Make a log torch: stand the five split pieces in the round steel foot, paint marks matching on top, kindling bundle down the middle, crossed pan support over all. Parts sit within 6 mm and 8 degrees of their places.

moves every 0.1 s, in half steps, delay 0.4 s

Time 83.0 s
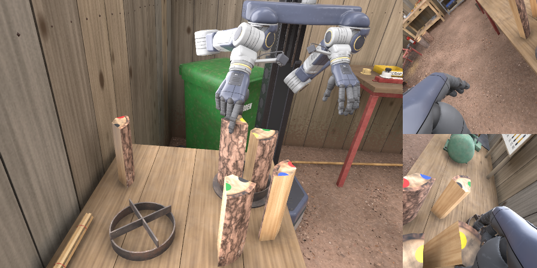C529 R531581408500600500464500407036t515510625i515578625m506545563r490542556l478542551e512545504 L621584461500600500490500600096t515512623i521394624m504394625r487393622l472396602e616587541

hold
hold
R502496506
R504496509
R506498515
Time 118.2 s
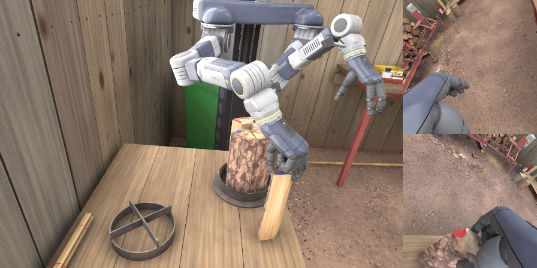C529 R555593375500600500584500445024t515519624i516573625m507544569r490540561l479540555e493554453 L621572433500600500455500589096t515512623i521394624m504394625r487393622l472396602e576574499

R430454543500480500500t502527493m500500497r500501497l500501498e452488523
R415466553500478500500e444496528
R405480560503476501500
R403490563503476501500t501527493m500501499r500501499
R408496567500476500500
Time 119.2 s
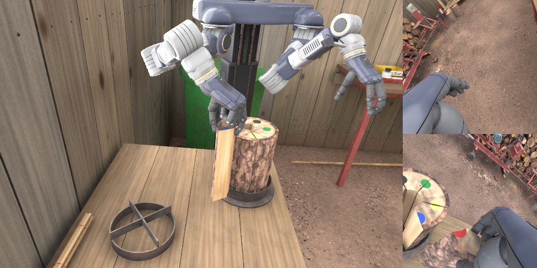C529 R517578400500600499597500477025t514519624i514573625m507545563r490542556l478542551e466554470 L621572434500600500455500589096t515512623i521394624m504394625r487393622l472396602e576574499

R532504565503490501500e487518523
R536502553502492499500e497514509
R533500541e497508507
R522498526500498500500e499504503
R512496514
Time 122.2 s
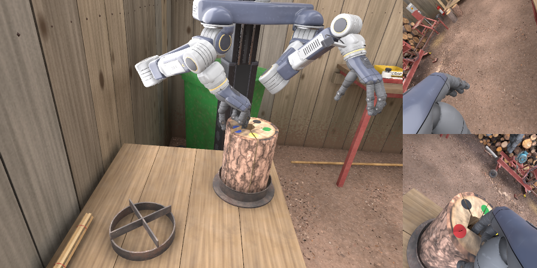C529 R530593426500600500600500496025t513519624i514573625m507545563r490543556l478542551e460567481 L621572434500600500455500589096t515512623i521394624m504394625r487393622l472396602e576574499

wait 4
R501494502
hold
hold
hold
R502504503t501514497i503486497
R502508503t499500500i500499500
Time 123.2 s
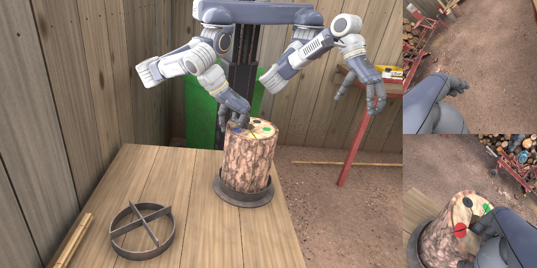C529 R530593426500600500600501496025t513519624i514573625m507545563r490543556l478542551e460568481 L621572434500600500455500589096t515512623i521394624m504394625r487393622l472396602e576574499

R501504504t500498500i500501500
Rt500498500i499503500
Rt501497500i500504500
Rt501495500i500506500m500499503r500499502l500499501
Rt502497500i501504500m500499506r500498504l500499504
R501496502r500499503l500499503
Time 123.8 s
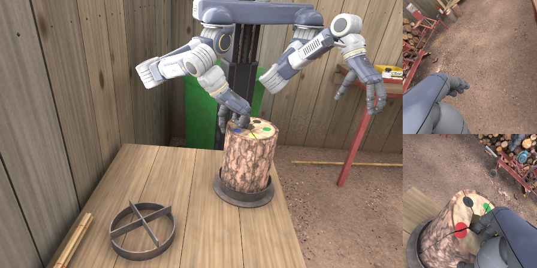C529 R530594426500600500600500495028t512516624i514575625m507545563r490543556l478542551e460569481 L621572434500600500455500589096t515512623i521394624m504394625r487393622l472396602e576574499

R501484502m500500506r500499506l501499505
R501468502m500500506l501499504
R498448501500504500500t500501500r500499505l501499504
R492436498502508499500t500504500i500497500r500499503l500499503e493462493
R480448492503518498500t501507500i501493500r500500501l500500501
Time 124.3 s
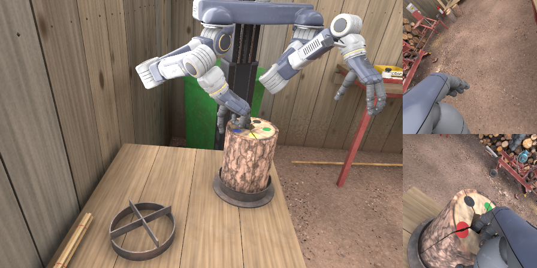C529 R530594426499600500600501496034t515513624i515580625m507544568r490541560l478540554e460568481 L621572434500600500455500589096t515512623i521394624m504394625r487393622l472396602e576574499

R465468485507530496500t500503500i500498500r500500501l500500501
R448492477510542493500t501508499i501492499r500500499l500500499
R434508470513554491500t500499500i500502500r500500501l501500500
R420518465513564487500e477518547
R414522462512572485500l500500501e475520556
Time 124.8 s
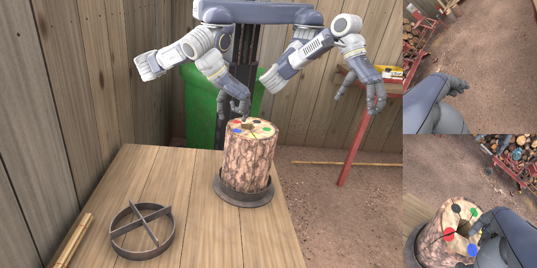C529 R527581424501600502599499485027t515517624i515576625m507544574r490540565l479539559e458561481 L621572434500600500455500589096t515512623i521394624m504394625r487393622l472396602e576574499

R409522462509574484500e480526557
R409522462507576481500t500499500e485526553
R409524462504576481500
R410524464502576482500
R412522466499576481500
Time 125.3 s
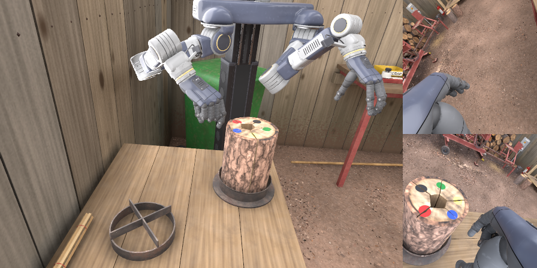C529 R509584416515598509578494438028t515517624i515577625m507544574r490540566l479539559e453565491 L621572434500600500455500589096t515512623i521394624m504394625r487393622l472396602e576574499

R412522466495576482500e501528540
R413524465492576481500e503526537
R414524466490576482500e508528526
R417522467487578485500e513532515
R419524466485578486500
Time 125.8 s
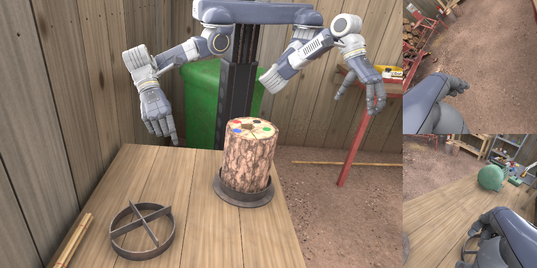C529 R484591404536593494514488402028t515517624i515577625m507544574r490540566l478539560e451574505 L621572434500600500455500589096t515512623i521394624m504394625r487393622l472396602e576574499

R419532466485578488500
R420540465482578491500
R426552466481576493500
R433566468483570497500e560550450
R442574472484562498500e556536447
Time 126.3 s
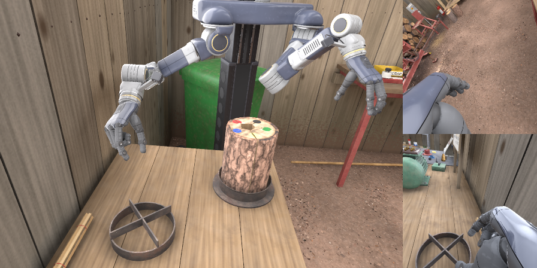C529 R456599392531583454436483425029t515517624i515577625m507544574r490540566l478539560e456585511 L621572434500600500455500589096t515512623i521394624m504394625r487393622l472396602e576574499

R452576475487552499500e551524446
R466574482491540501500e540514451
R477562487492530503500e531504457
R484544491494522502500e522498465
R491528494496514501500
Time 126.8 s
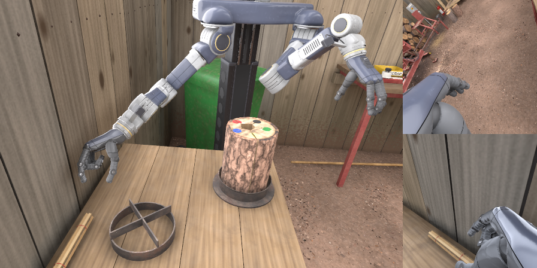C529 R435616382498573432404480482029t515517624i515577625m507544574r490540566l478539560e470597498 L621572434500600500455500589096t515512623i521394624m504394625r487393622l472396602e576574499

R496512498
R501502502
hold
hold
R502504503
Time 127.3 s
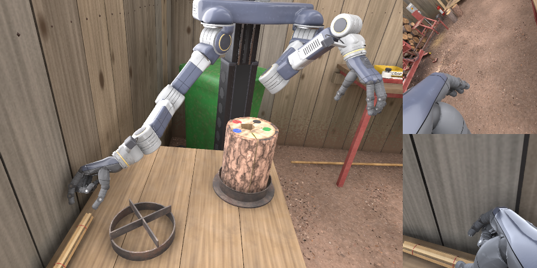C529 R429630379482569430402479505029t515517624i515577625m507544574r490540566l478539560e476598491 L621572434500600500455500589096t515512623i521394624m504394625r487393622l472396602e576574499

R502514503
R501528504
R502536503500502500500t500504500i500496500
R502538503t500505500
R501536502i500496500
R499528503t500504500i500496500
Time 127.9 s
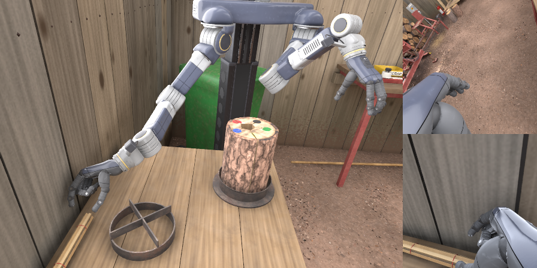C529 R429632379482569430402479505029t515517624i515577625m507544574r490540566l478539560e476598491 L621572434500600500455500589096t515512623i521394624m504394625r487393622l472396602e576574499

R501518502t500504500i500496500
Ri500496500
Rt499503500i500496500
Rt499503500i500496500
R499500503t499504500i500496500
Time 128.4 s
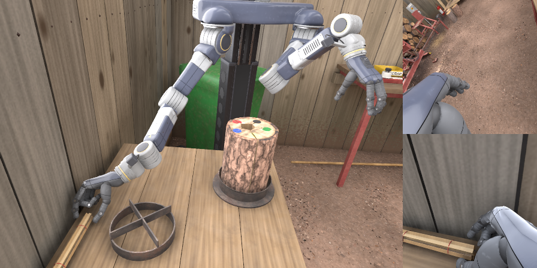C529 R429642379481569430402479506020t515522624i515572625m507544574r490540566l478539560e479599489 L621572434500600500455500589096t515512623i521394624m504394625r487393622l472396602e576574499

Ri500496500
Rt498504500i499496500
Rt498503499i500497499r500500499
Rt499511497i501489497m500500498r500500497l501500498
Rt500518494i503482494m500500497l501500497
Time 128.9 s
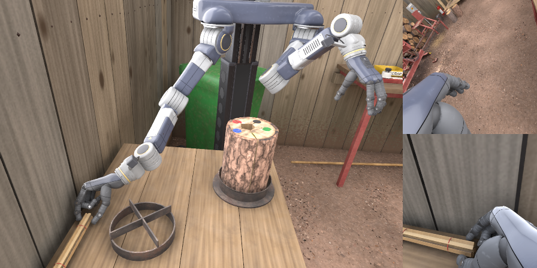C529 R429643379481569430402479506013t517527624i516566625m507544574r490540566l478539560e479599489 L621572434500600500455500589096t515512623i521394624m504394625r487393622l472396602e576574499

Rt500520494i503480493m500500497r500500497
Rt500516496i503484495m500500497r500500497l501500497
R502490503t499507499i501491498m500500497
R504482502502498499500m500500497r500500497l501500498
R504460502506494501500t500508498m500500497r499500497l500500498e484494508
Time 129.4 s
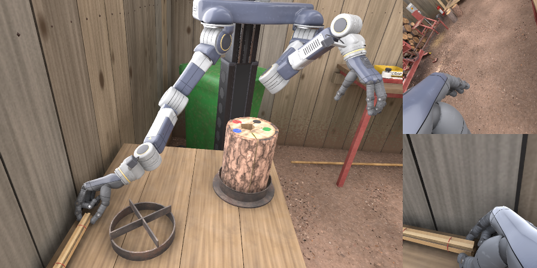C529 R429643379481569430402479506009t517530624i515564625m507544572r490540564l479539558e479599489 L621572434500600500455500589096t515512623i521394624m504394625r487393622l472396602e576574499

R502436503511488502500m500500497l500500498e475490512
R507412503520480501500m500500497r500501497l500500498e466480514
R511392505528472503500e457466508
R516380506537464504500t501510497i502490497m500500497r500501498l500501498e447446497
R521378505543458507500t501512496i502488496m500501498r499501499e446428484
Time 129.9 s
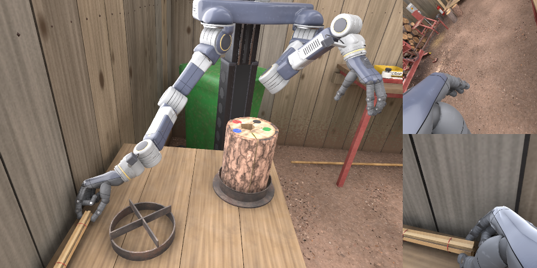C529 R429637379483571432402479502010t516529624i515564625m507544567r490540560l479539554e476598491 L621572434500600500455500589096t515512623i521394624m504394625r487393622l472396602e576574499

R522376504546456510500t501514496i503486496r499501499e451414470
R522374504545458513500t501516496i503484495r500501499l500501499e460402462
R522376504542458515500t501518495i502483494r500502499e472400456
R525376505541460518500t501520494i502480493l500501500e486398454
R526378506539460522500t501513496i502487496l500501500e496396455
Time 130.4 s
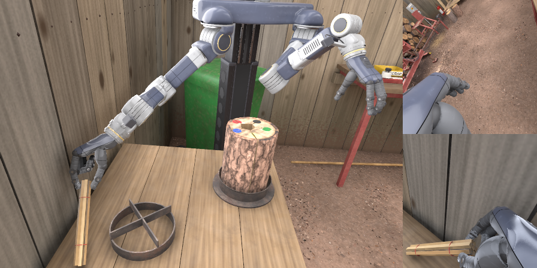C529 R433608381498590456408480465009t516529624i515564625m507544563r490541557l479540552e462582490 L621572434500600500455500589096t515512623i521394624m504394625r487393622l472396602e576574499

R528378505538460525500t501511497i502489497m500500499
R530380509536462529500t500507498i501492498
R537384511533460531500
R548394518527456530500
R561404526522452529500e508442494
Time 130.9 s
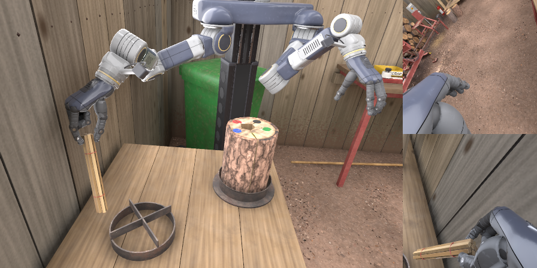C529 R439575383491599493433488427009t516530624i516564625m507545563r490543556l478541551e459554478 L621572434500600500455500589096t515512623i521394624m504394625r487393622l472396602e576574499

R578422537515448526500t501510497i502489497e495460511
R590440543509446520500t501513497i502487496e488480518
R600462548505444514500t501510497i502489497e487500516
R608480552503444508500t501512497i502487496e487512513
R611492553502446503500t501514496i503485495e490522510
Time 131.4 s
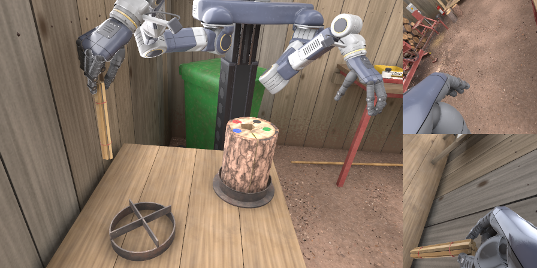C529 R452545388462592509471497404010t516529624i515564625m507545562r490543556l478542551e461536475 L621572434500600500455500589096t515512623i521394624m504394625r487393622l472396602e576574499

R611498553500446500500t501516495i503483494e495520503
R611500553501444497500t501519494i503482493e499526498
R612500555501444497500i502481493e504522492
R612502555501446497500t501520493e510520486
R611502553501446497500e514520481
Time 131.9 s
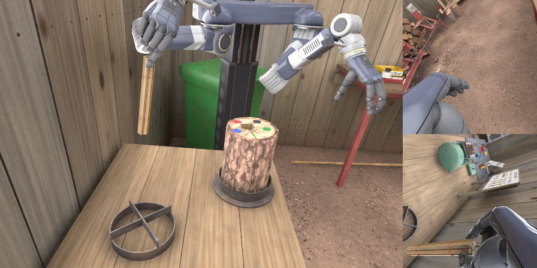C529 R480538400452587488525500403009t517530624i516563625m507545562r490543556l478542551e458538479 L621572434500600500455500589096t515512623i521394624m504394625r487393622l472396602e576574499

R611500553501444497500e521520474
R611500553501446497500e525516469
R606502549502448499500e528510466
R598500545502452499500e531510467
R581500537501460497500e527512472
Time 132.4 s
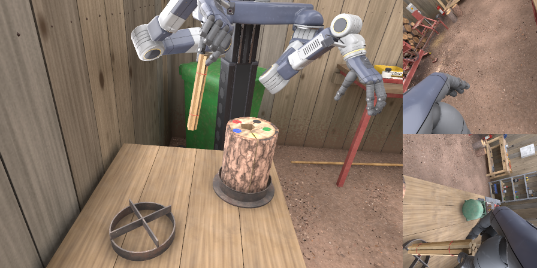C529 R511538413465587465571500429009t517530624i515563625m507545562r490543556l478542551e460543475 L621572434500600500455500589096t515512623i521394624m504394625r487393622l472396602e576574499

R561500529501470497500t501517495i503483494
R537498519502482499500t500515496i502485495
R517498510500492500500t500508498i502491498
R506498505i501492498
Rt500508498
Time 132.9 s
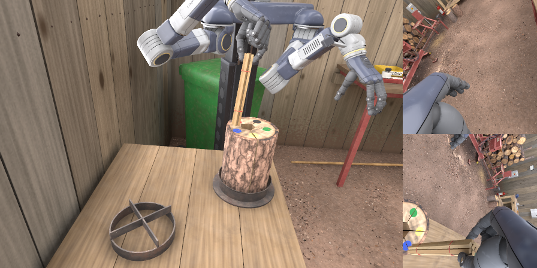C529 R537539424483587454594500466009t517530624i515563625m507545562r490543556l478542551e468545467 L621572434500600500455500589096t515512623i521394624m504394625r487393622l472396602e576575499

hold
hold
R502500503502500499500
R502502503503500498500
R501504502505500497500
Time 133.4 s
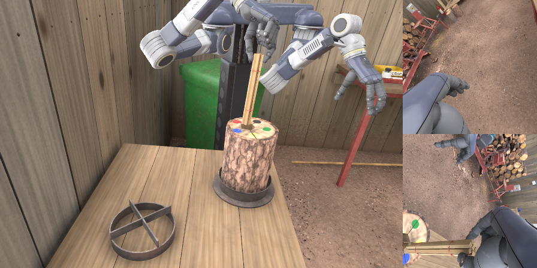C529 R541539426486587453596500472010t517529624i515564625m507545562r490543556l478542551e469545466 L621572434500600500455500589096t515512623i521394624m504394625r487393622l472396602e576574499

R499506503507500496500
R499506503508500494500
R501506502508500494500
R501504502505500497500
R501502502503500498500
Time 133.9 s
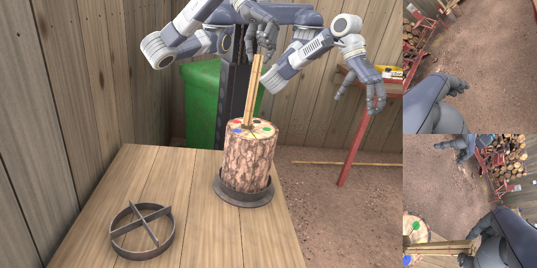C529 R541540426488589456596499472010t517529624i515564625m507545562r490543556l478542551e469547466 L621572434500600500455500589096t515512623i521394624m504394625r487393622l472396602e576574499

hold
R501500504
hold
hold
R501504502503500498500
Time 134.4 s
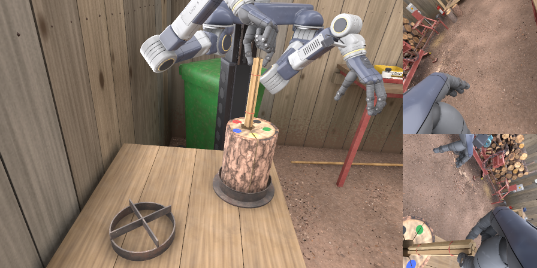C529 R541541425492592461596497472010t517529624i515564625m507545562r490543556l478542551e469549466 L621572434500600500455500589096t515512623i521394624m504394625r487393622l472396602e576574499

R501510502508500497500
R499520503
R501532504
R502548503500500500500e488540515
R501564502
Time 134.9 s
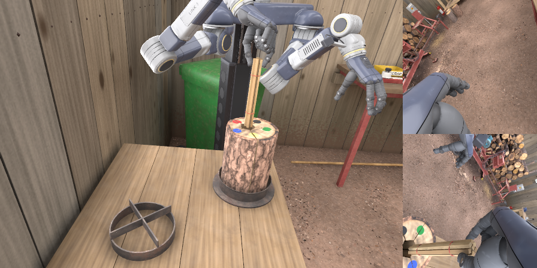C529 R541542426493593463596496472010t517529624i515564625m507545562r490543556l478542551e469550466 L621572434500600500455500589096t515512623i521394624m504394625r487393622l472396602e576574499

R499578503
R502588503
R502590503e496570537
R502590503e496566541
R501582504t500510497i502489497m500500501
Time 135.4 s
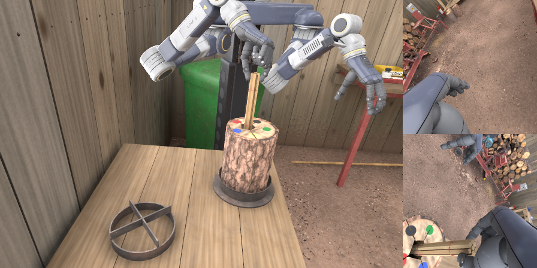C529 R540556425493593465596497472010t517529624i515564625m507545562r490543556l478542551e467563471 L621572434500600500455500589096t515512623i521394624m504394625r487393622l472396602e576574499

R501570504t499513496i502487496
R501550502t500515496i503485495
R501532502t499508498i501492497
R502514503
R502502503t500508498i501492498
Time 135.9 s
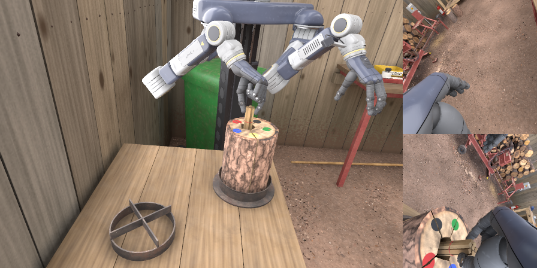C529 R540581426493593465596497472010t517529624i515564625m507545562r490543556l478542551e467581481 L621572434500600500455500589096t515512623i521394624m504394625r487393622l472396602e576574499

hold
hold
R501496502t500504499i500495499
Rt500499500i500500499
R502496503t500498500i500501500
